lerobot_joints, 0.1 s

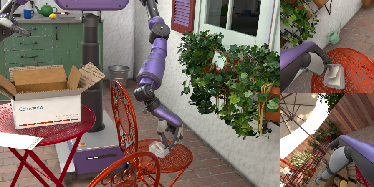R joints -35 35 19 144 -14 -37 135, 598 -534 1091, 89 43 -16, 44 -90 3, 168, tips 26 -19 216, 37 182 218, 7 183 219, -22 184 213, -49 181 180. L joints 55 3 -92 34 35 -75 125, 835 273 489, 0 -1 -100, -29 -96 1, 0, tips 27 -70 216, 42 -89 219, 10 -95 217, -17 -75 98, -38 -73 89. Torso joints 516. Camera 2503 -503 1400, -89 32 -31, 33 95 3
{"right_j1.pos": -35.2, "right_j2.pos": 34.7, "right_j3.pos": 19.1, "right_j4.pos": 143.7, "right_j5.pos": -14.0, "right_j6.pos": -36.7, "right_j7.pos": 135.2, "right_grip.pos": 100, "right_thumb_x.pos": 26.3, "right_thumb_y.pos": -18.6, "right_thumb_z.pos": 216.2, "right_index_x.pos": 36.8, "right_index_y.pos": 182.4, "right_index_z.pos": 218.3, "right_middle_x.pos": 7.0, "right_middle_y.pos": 183.2, "right_middle_z.pos": 219.3, "right_ring_x.pos": -21.9, "right_ring_y.pos": 183.9, "right_ring_z.pos": 212.8, "right_little_x.pos": -49.1, "right_little_y.pos": 180.8, "right_little_z.pos": 180.0, "left_j1.pos": 54.9, "left_j2.pos": 3.1, "left_j3.pos": -92.3, "left_j4.pos": 34.0, "left_j5.pos": 34.8, "left_j6.pos": -75.1, "left_j7.pos": 125.4, "left_grip.pos": 0, "left_thumb_x.pos": 26.6, "left_thumb_y.pos": -69.8, "left_thumb_z.pos": 216.4, "left_index_x.pos": 41.9, "left_index_y.pos": -89.3, "left_index_z.pos": 218.8, "left_middle_x.pos": 10.4, "left_middle_y.pos": -94.5, "left_middle_z.pos": 217.5, "left_ring_x.pos": -17.3, "left_ring_y.pos": -74.9, "left_ring_z.pos": 98.4, "left_little_x.pos": -38.5, "left_little_y.pos": -72.9, "left_little_z.pos": 88.9, "t1.pos": 516.2}

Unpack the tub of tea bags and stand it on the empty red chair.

{"right_j1.pos": -35.1, "right_j2.pos": 34.7, "right_j3.pos": 19.1, "right_j4.pos": 143.7, "right_j5.pos": -14.0, "right_j6.pos": -36.7, "right_j7.pos": 135.2, "right_grip.pos": 100, "right_thumb_x.pos": 26.1, "right_thumb_y.pos": -18.5, "right_thumb_z.pos": 216.2, "right_index_x.pos": 36.9, "right_index_y.pos": 182.3, "right_index_z.pos": 218.3, "right_middle_x.pos": 6.9, "right_middle_y.pos": 183.1, "right_middle_z.pos": 219.3, "right_ring_x.pos": -22.0, "right_ring_y.pos": 183.8, "right_ring_z.pos": 212.8, "right_little_x.pos": -49.1, "right_little_y.pos": 180.7, "right_little_z.pos": 180.0, "left_j1.pos": 54.6, "left_j2.pos": 2.2, "left_j3.pos": -92.3, "left_j4.pos": 32.1, "left_j5.pos": 34.5, "left_j6.pos": -74.2, "left_j7.pos": 125.2, "left_grip.pos": 0, "left_thumb_x.pos": 27.2, "left_thumb_y.pos": -81.2, "left_thumb_z.pos": 212.6, "left_index_x.pos": 40.2, "left_index_y.pos": -83.5, "left_index_z.pos": 216.5, "left_middle_x.pos": 10.2, "left_middle_y.pos": -90.8, "left_middle_z.pos": 215.9, "left_ring_x.pos": -17.6, "left_ring_y.pos": -75.3, "left_ring_z.pos": 98.1, "left_little_x.pos": -37.7, "left_little_y.pos": -72.8, "left_little_z.pos": 88.8, "t1.pos": 516.2}
